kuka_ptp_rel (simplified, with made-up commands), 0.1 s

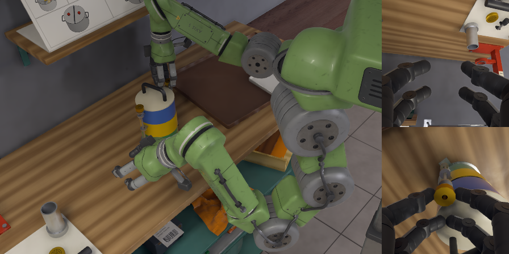R joints -12 32 42 43 121 151 -14, 631 -63 188, 4 6 -100, -82 57 0, 20, tips 19 -18 146, 18 18 146, -18 8 142, -18 -7 142. L joints 39 -15 34 139 149 149 15, 421 322 276, 75 1 -67, -2 100 0, 35, tips 18 26 147, 18 -26 146, -18 -26 146, -18 26 146. Torso joints 736. Base. Camera -103 784 997, 45 -59 -67, -83 -56 -6

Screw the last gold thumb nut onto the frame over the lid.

R: PTP_REL {A1 -0.10, A2 0.70, A3 -2.36, A4 2.33, A5 -1.86, A6 1.06, A7 10.52}
R: GRIP(4.7)
L: GRIP(36.0)
